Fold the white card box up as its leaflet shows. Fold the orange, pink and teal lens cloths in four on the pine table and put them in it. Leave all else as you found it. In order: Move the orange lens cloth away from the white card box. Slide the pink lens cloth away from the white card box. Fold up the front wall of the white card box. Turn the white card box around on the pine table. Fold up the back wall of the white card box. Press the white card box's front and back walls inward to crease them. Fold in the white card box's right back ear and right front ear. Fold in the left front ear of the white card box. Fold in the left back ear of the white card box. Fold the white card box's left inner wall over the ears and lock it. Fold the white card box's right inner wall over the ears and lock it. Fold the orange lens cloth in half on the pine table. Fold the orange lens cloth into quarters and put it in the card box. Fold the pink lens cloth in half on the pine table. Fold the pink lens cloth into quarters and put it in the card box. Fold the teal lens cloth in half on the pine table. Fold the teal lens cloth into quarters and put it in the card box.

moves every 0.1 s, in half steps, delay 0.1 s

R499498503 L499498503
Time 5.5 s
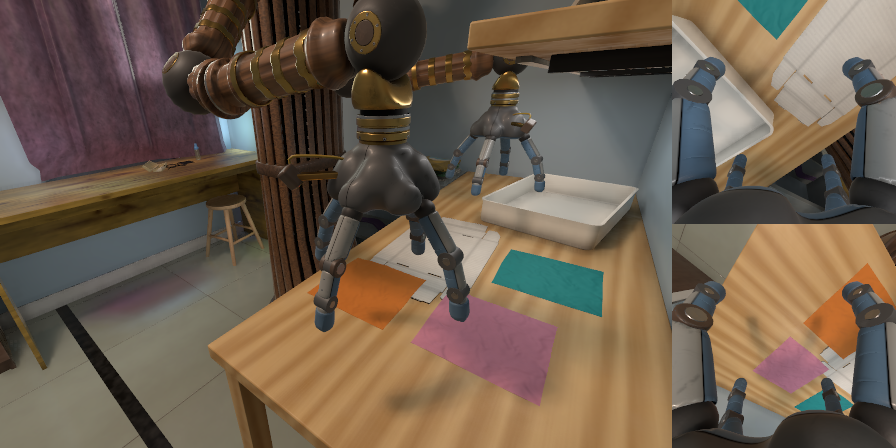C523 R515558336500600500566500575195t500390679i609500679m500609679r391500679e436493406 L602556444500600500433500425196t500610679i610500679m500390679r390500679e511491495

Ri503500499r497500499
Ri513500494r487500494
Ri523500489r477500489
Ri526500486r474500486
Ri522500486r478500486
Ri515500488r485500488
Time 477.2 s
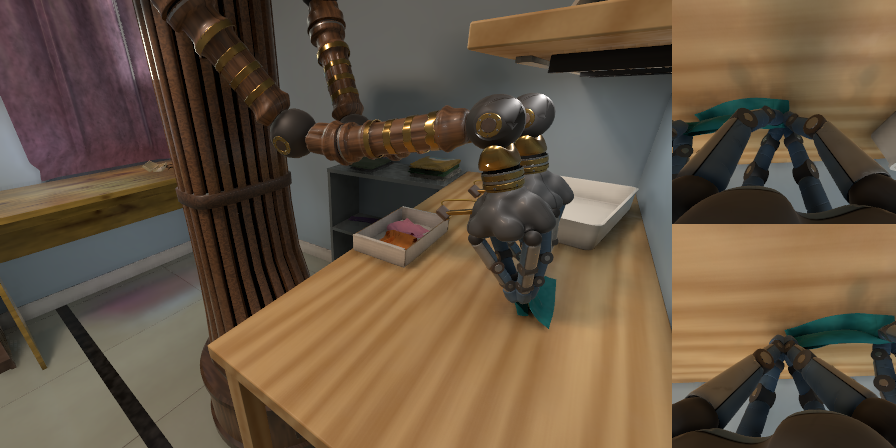C523 R577580357524595482597478508004t500490684i509500683m497513682r491501683e474522430 L603582388519597485496516599001t500510681i515500679m500489681r491500683e511529468

R493488503494500492500 L493484503491500489500
R493484503493500490500 L493482503491500489500
R489482505494500492500 L493480503491500489500
R486482504494500492500 L489480505493500490500
R484482503492500492500 L485480505493500490500
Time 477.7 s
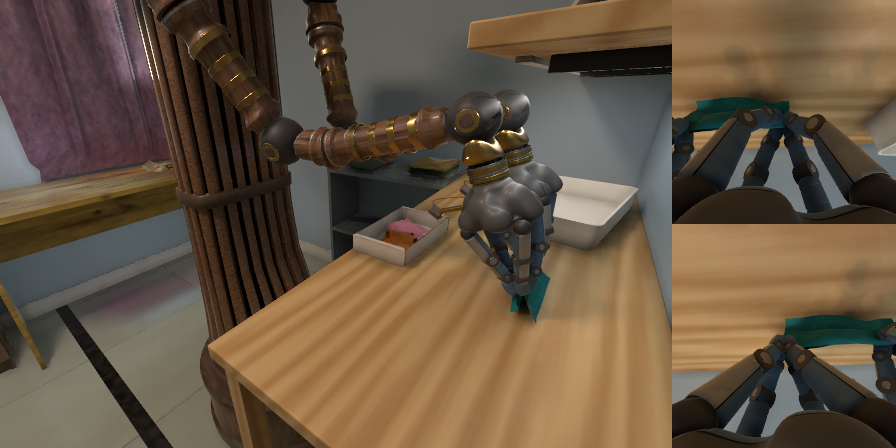C523 R576575358531592476595470509004t500490684i509500683m497513682r491501683e467527432 L602577389529593477498524597001t500510681i515500679m500489681r491500683e507533476

R484482503495500493500 L483478505493500490500
R484482503496500495500 L481478506494500492500
R486484504496500495500 L482480503493500494500
R488488503496500495500 L484482503495500493500
R492492501 L489488500
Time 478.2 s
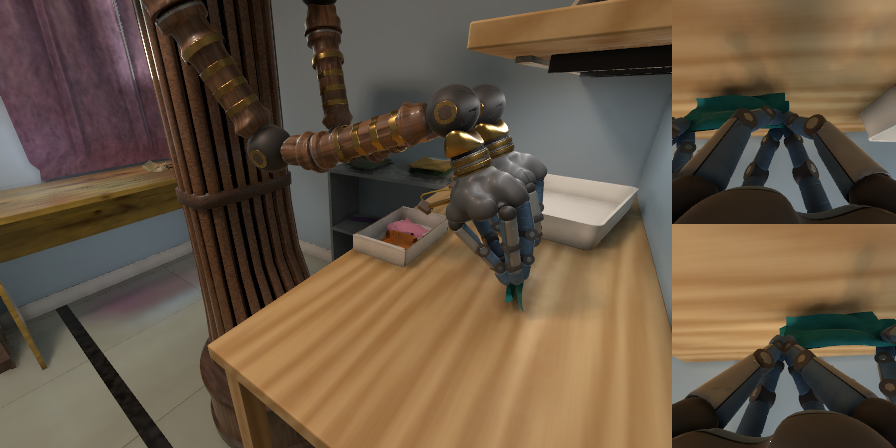C523 R572571358536589471593466511004t500490684i509500683m497513682r491501683e459530433 L597571390536589472500530595001t500510681i515500679m500489681r491500683e503536484

L494496501
hold
hold
hold
hold
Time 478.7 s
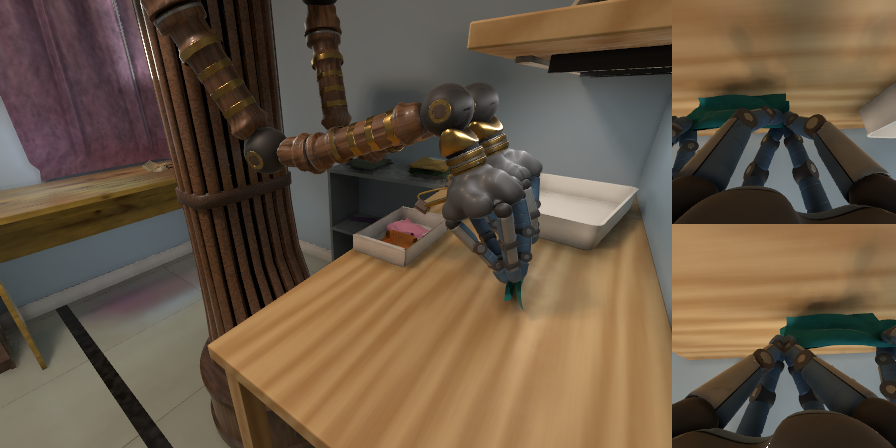C523 R572571358536588471593465511004t500490684i509500683m497513682r491501683e459530433 L597571390537588472500531595001t500510681i515500679m500489681r491500683e503536484

hold
hold
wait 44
R488496497 L489498496
R479496492 L482496493498500501500
R474498490e491504499 L474496490
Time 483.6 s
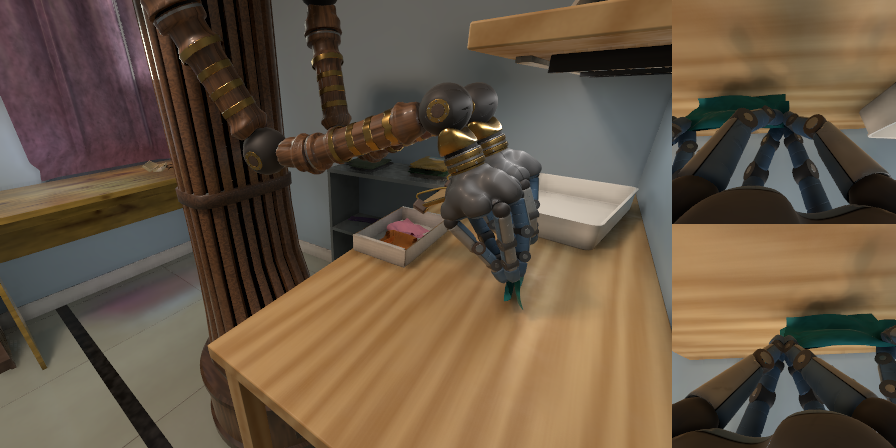C523 R570570358536588471593465511004t500490684i509500683m497513682r491501683e457531432 L595571389537588471500531595001t500510681i515500679m500489681r491500683e503536485

R471498489 L470496487
R468496487 L469496485500502500500
R467498484 L469496485
R464496483501500502500 L467496484501500502500
R462498484 L462496484
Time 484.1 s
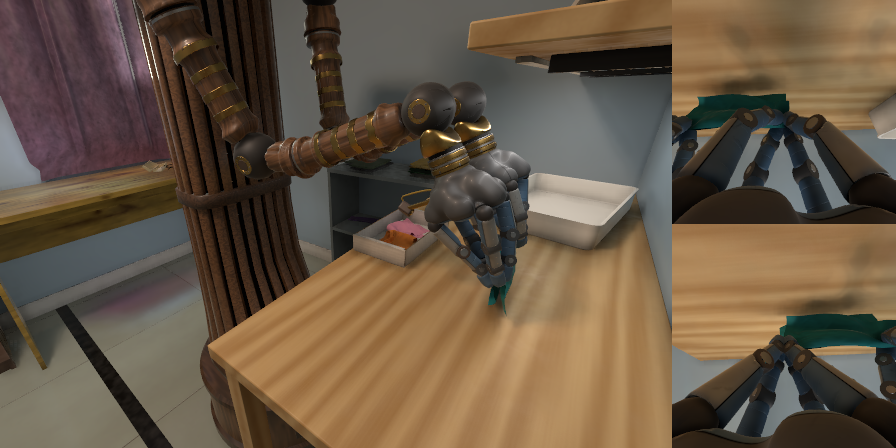C523 R561570354536589471593466511004t500490684i509500683m497513682r491501683e452534431 L587570385536589471500531595001t500510681i515500679m500489681r491500683e501537485

R460496483 L459498481
R457496481 L456498480499500503500
R453498481501500502500 L455498480
R452498479 L455498480501502502500
R449498478503502503500 L451498478502502504500
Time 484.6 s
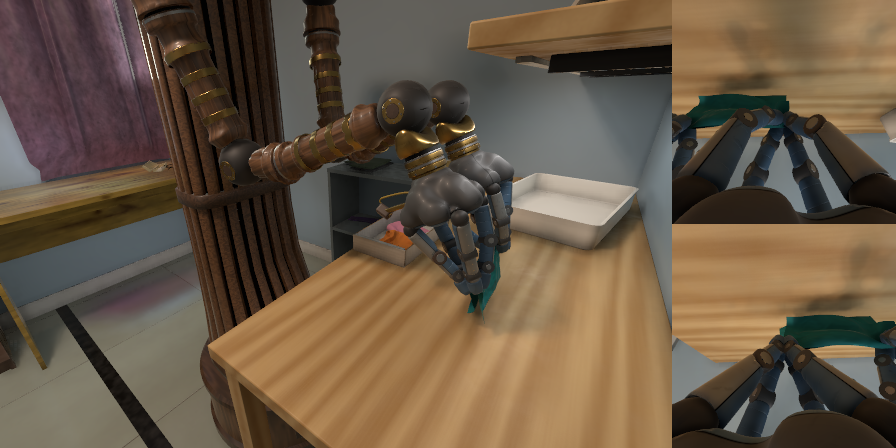C523 R550570349535589471594467511004t500490684i509500683m497513682r491501683e443537427 L575570379535589471500531595001t500510681i515500679m500489681r491500683e499537485

R446498475504502505500 L448496475502500506500
R445500474502500506500 L445498474504500505500
R442498473502500506500 L444498472504500505500e485494476
R441500473504500505500 L442498471504500505500
R441498473504500505500 L440496472
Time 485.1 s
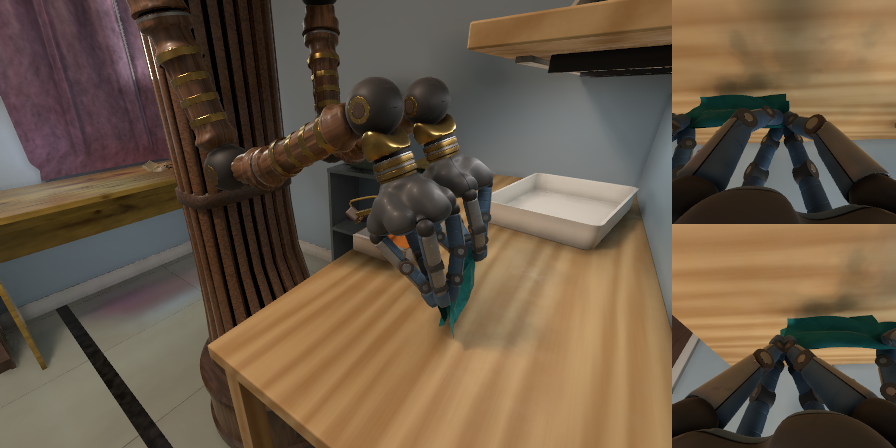C523 R534570342531591474595470510004t500490684i509500683m497513682r491501683e437538423 L560570372531592474499528596001t500510681i515500679m500489681r491500683e496536481

R441498473504500505500e487502495 L441496473502500506500
R440498476504500505500 L441498475503500507500
R443500479502500506500 L442498477504500505500
R442500477502500506500 L444498481504500505500
R444498481504500505500 L444498481502500506500
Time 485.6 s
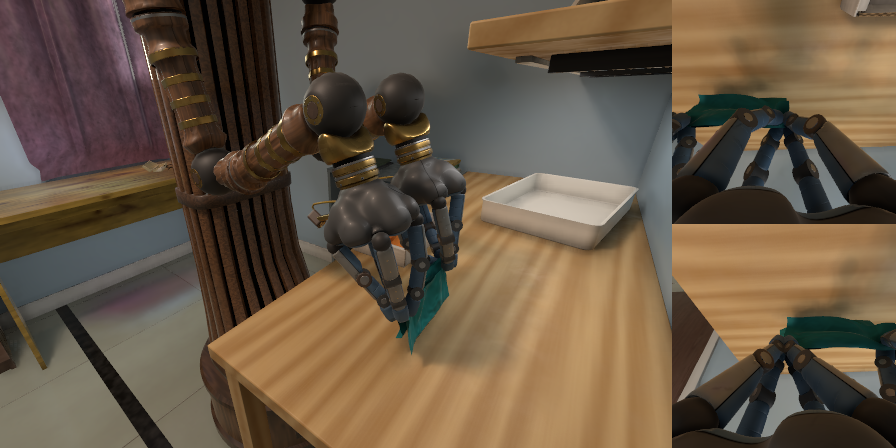C523 R518570335527593477596474509004t500490684i509500683m497513682r491501683e430540421 L544569365527594477498524597001t500510681i515500679m500489681r491500683e493534476

R443498483505500507500 L446498480503502507500
R443498485505500507500 L446498482505502507500
R445500484505500507500 L447498484505500507500
R449500487503500507500 L451500486505500507500
R452500490503500507500 L454500489505500507500
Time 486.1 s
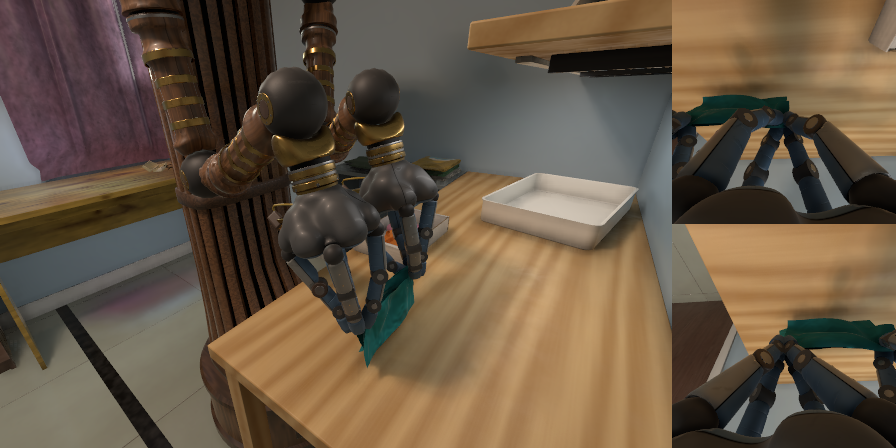C523 R503570330522596481597479508004t500490684i509500683m497513682r491501683e426540419 L529570360522596481497520598001t500510681i515500679m500489681r491500683e490532470

R460500498505500507500 L459500496503500507500
R467502504504502505500 L466500502502500506500
R473504507502500506500 L474506509505500507500
R480504509502500504500 L477512512508500508500
R484506509 L481518512507500510500
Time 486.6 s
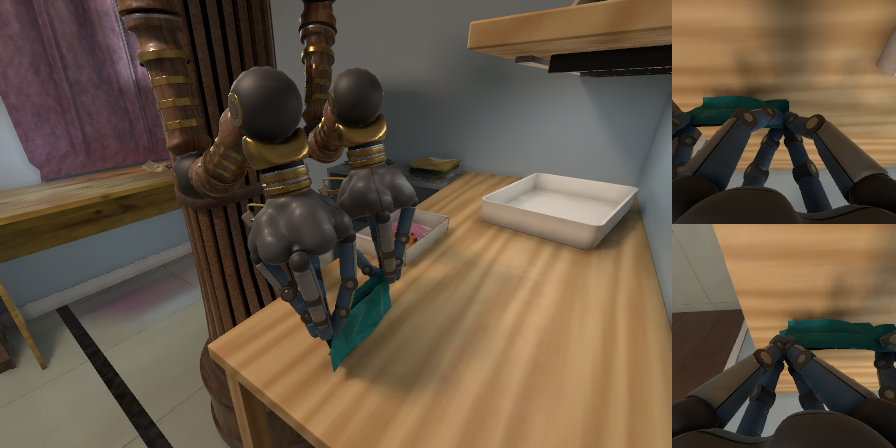C523 R494571330518597485598483507004t500490684i509500683m497513682r491501683e421540418 L520571360516598486496515599001t500510681i515500679m500489681r491500683e488531469

R485508511501500502500 L481520512507500510500
R486508513 L484520513508500508500
R488506512503500501500 L486516513508500509500
R490504511 L488514512508500509500
R491504510501500502500 L490512511506500508500e493494490
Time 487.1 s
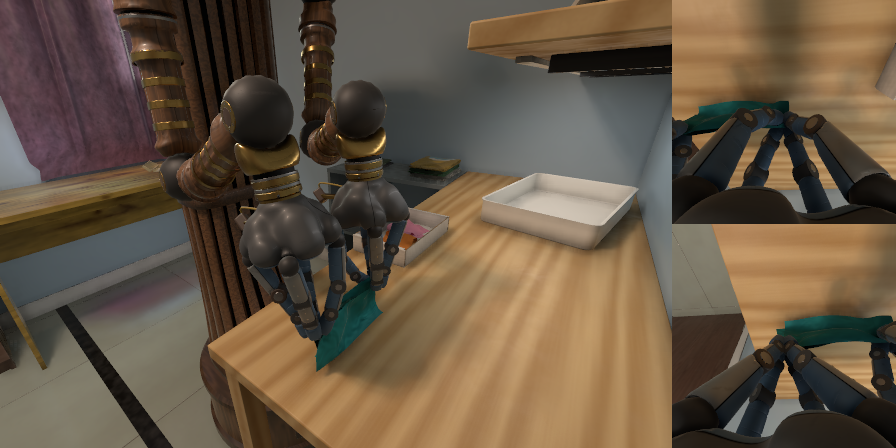C523 R490574333517598486598484507004t500490684i509500683m497513682r491501683e415541417 L515577363507600494495507600001t500510681i515500679m500489681r491500683e488530467

R491504510501500502500 L490512511506500508500e493496490
R494502511 L491512508505500507500
R497500508 L496506506503500503500
hold
hold
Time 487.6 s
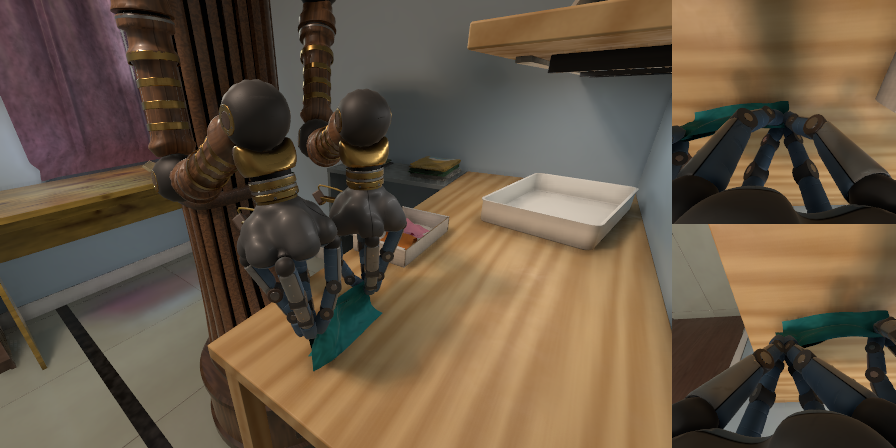C523 R489574334516598486599485507004t500490684i509500683m497513682r491501683e412541417 L513579365503600497494503600001t500510681i514500679m500489681r491500683e487530466

hold
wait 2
R502498504 L502498504
R502500506
L502500504
R499498503
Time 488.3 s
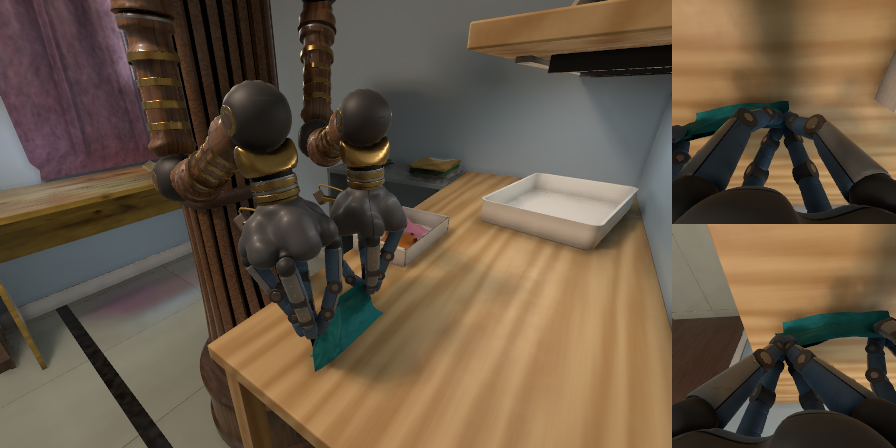C523 R489575334516598486599485507004t500490684i509500683m497513682r491501683e412541417 L514580365503600497494503600001t500510681i514500679m500489681r491500683e487530467

hold
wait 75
R501498502 L501500502501500502500
L501504502
R501500502 L502508499501500502500
R503502501 L502510499503500501500
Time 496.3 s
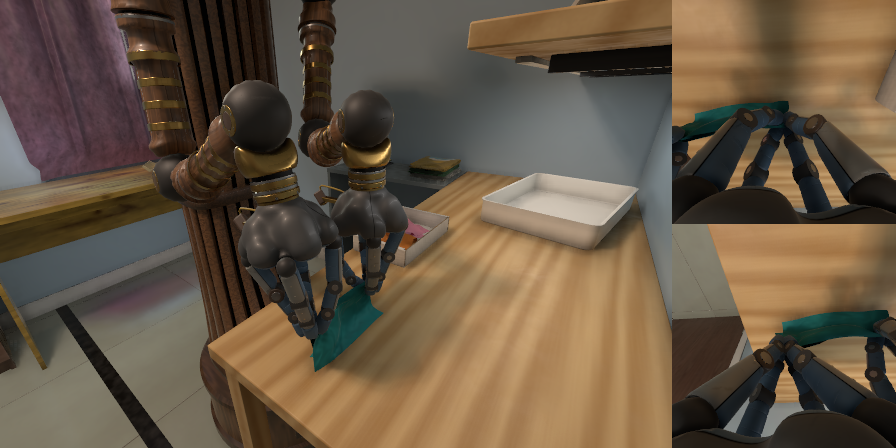C523 R489575334516598486599485507004t500490684i509500683m497513682r491501683e412541417 L514581365502600498494502600001t500510681i514500679m500489681r491500683e488530466

L502508499503500501500
R503500501 L499510498503500503500
R503502501501500502500 L499510498
R503502501 L501510497
R503502503 L502512499502500499500
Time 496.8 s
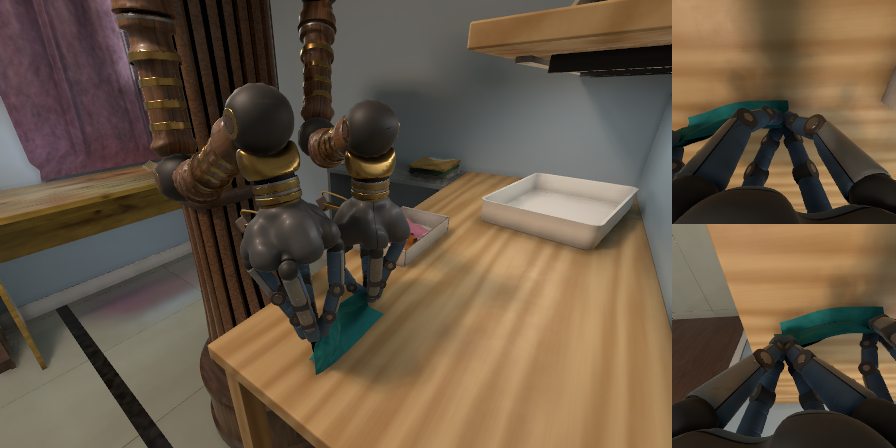C523 R490576334515598487599485507004t500490684i509500683m497513682r491501683e414541417 L514584364500600501494499600001t500510681i514500679m500489681r491500683e488528464

R503502501 L501510497
R503502501 L499510498
R501502502 L500508500
R501502502 L503508501
R501502502 L502506499
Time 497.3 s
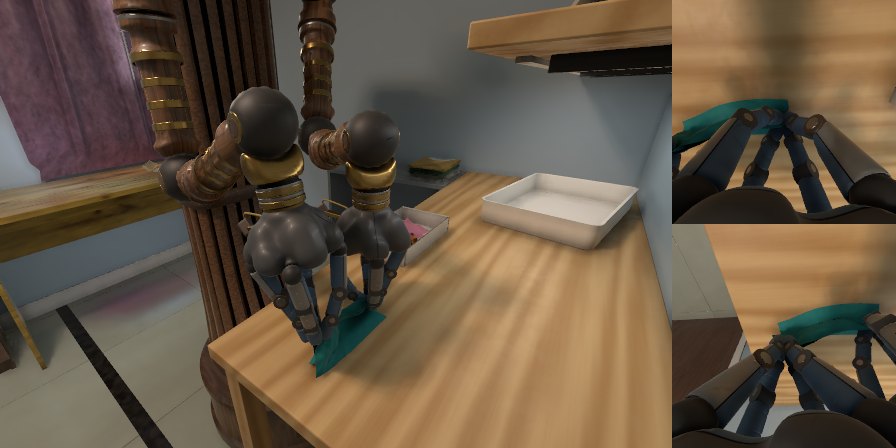C523 R491577333515598487599485506004t500490684i509500683m497513682r491501683e415541417 L514587363501600502494498600001t500510681i514500679m500489681r491500683e488528462

hold
L499500503499500498500
hold
hold
hold
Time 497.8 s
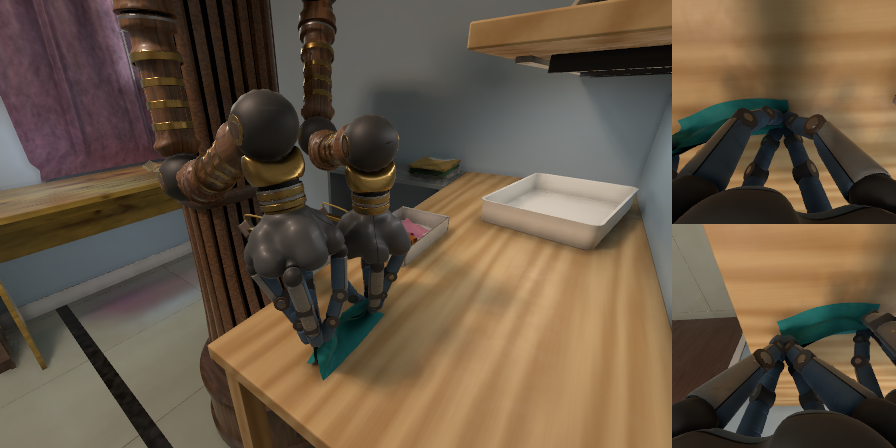C523 R491577333515598487599485507004t500490684i509500683m497513682r491501683e415541417 L514588363502600502494498600001t500510681i514500679m500489681r491500683e488528462

L501498502
hold
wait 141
L499502503
L499506503
L499506503
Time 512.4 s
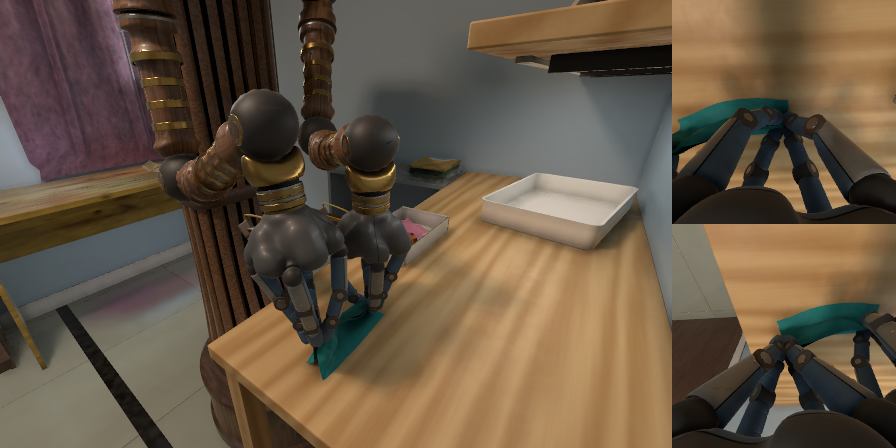C523 R491577333515598487599485507004t500490684i509500683m497513682r491501683e415541417 L515588363502600502494498600001t500510681i514500679m500489681r491500683e488528462

L500506504
hold
R501498502
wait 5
Lt500484491i483500490m500521487r524500487
Lt500503497i500500496m500501494r504500496
Lt500529501i527500501m500472499r472500500
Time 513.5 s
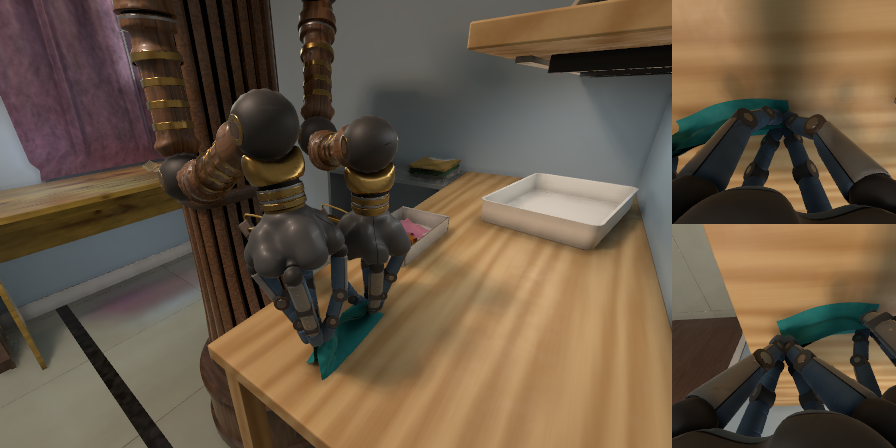C523 R491577333515598487599485507004t500490684i509500683m497513682r491501683e415541417 L515588363502600501494499600001t500510681i515500679m500489681r491500683e488528462

Lt500544499i538500501m500457499r455500497
L499506503i539500502m499465500r453500496
Lt500522497i523500500m500474499r462501494
Lt500510498i513500500m500482499r476501495
Lt500504499i508500500m500486500r493500500
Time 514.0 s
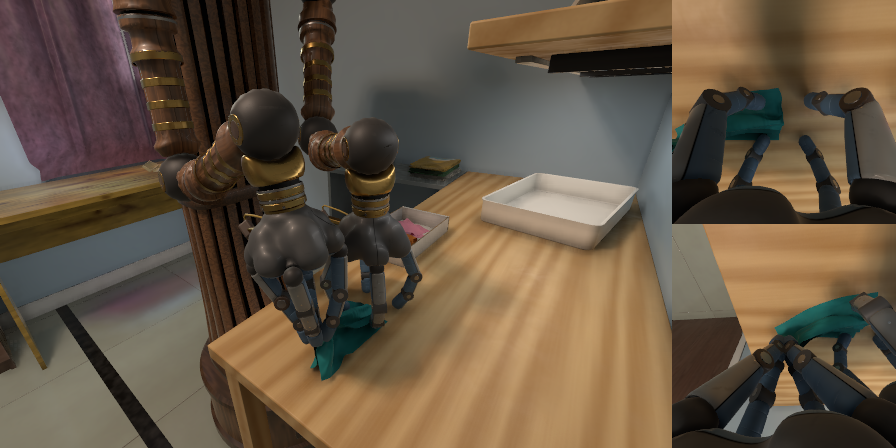C523 R491577333515598487599485506004t500490684i509500683m497513682r491501683e415541417 L515589362501600502494499600085t500554679i553500678m500449678r444500677e488528462

Lt500501500i506500500m500490500r501500502
Lm500494500r506500502
hold
Li502499501m500499501r502500501
Li501499501m500501501
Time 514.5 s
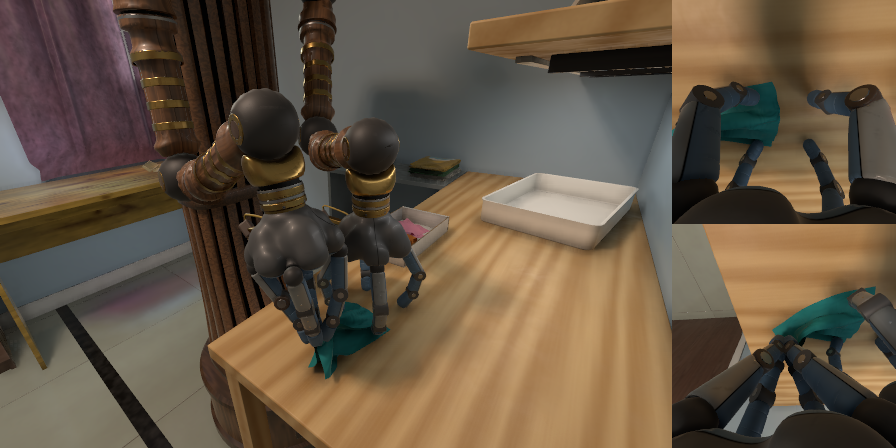C523 R491577333515598487599485507004t500490684i509500683m497513682r491501683e415541417 L515589362501600501494499600099t500556679i559500679m500438678r443500679e488528463

Lm500502501
Li500500501m500503501
Li499500501m500504501
Lm500504500
L502502506i498500500m500504500
L503504507m500504500
L503504507502500499500i498500500
L503504507i498500500
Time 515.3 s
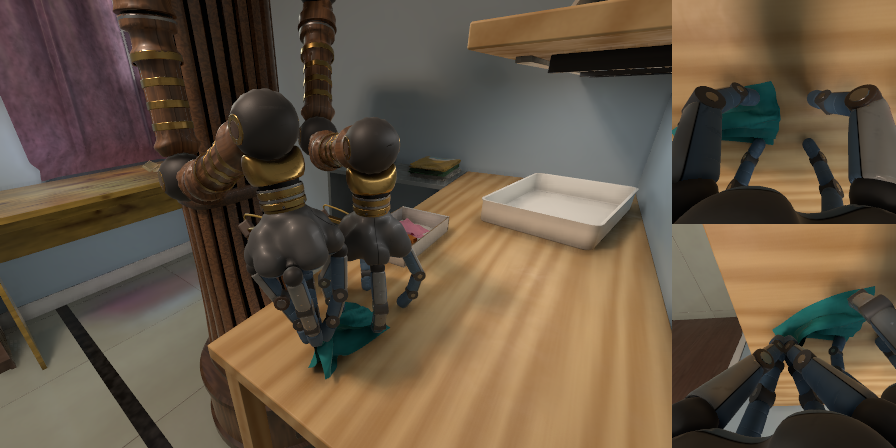C523 R491577333515598487599485507004t500490684i509500683m497513682r491501683e415541417 L515589363501600501494499600093t500556679i558500679m500444679r443500679e488528463

L504504509i498500500
L504504509
L503504507i498501500
L503504507
L506504508i498501499
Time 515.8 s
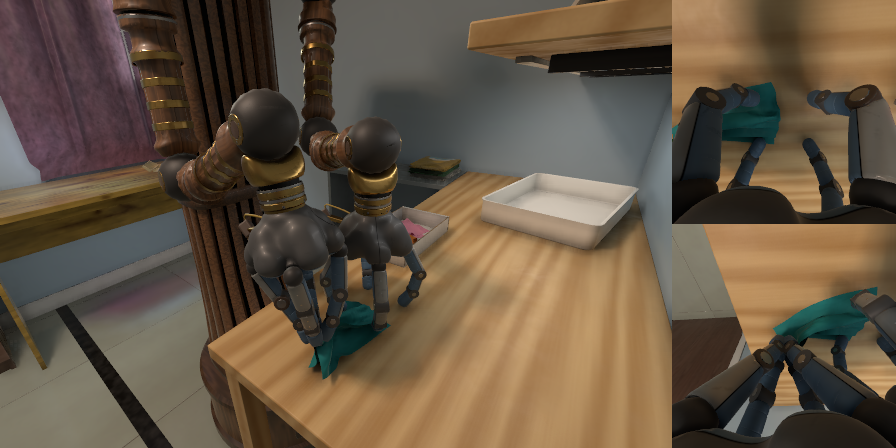C523 R491577333515598487599485507004t500490684i509500683m497513682r491501683e415541417 L515589363501600501495499600093t500556679i557499679m500444679r443500679e489528464

hold
L503504507i498501499m499500500
L503504507i500501500
L504504509i501500500
Lm498499500
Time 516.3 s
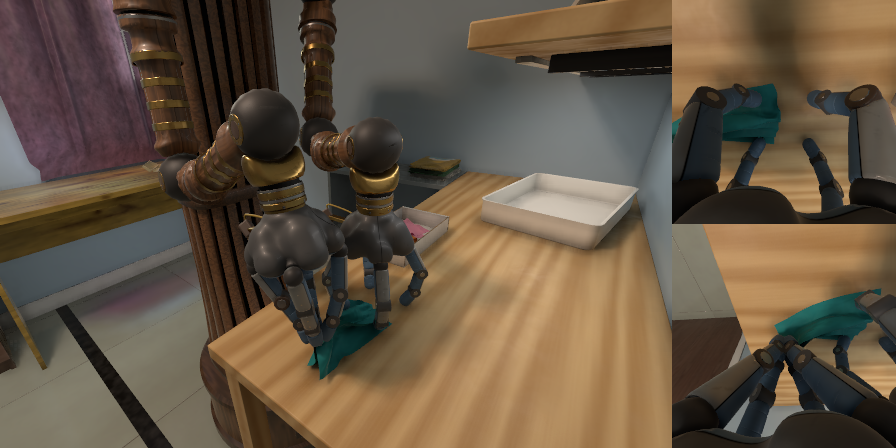C523 R491577333515598487599485507004t500490684i509500683m497513682r491501683e415541417 L516589364501600501495499600092t500556679i555500678m501445678r443500679e489529464

L503506507i501500501
L503506507i501500501
L504506509i501500501m498499501
hold
L504506509
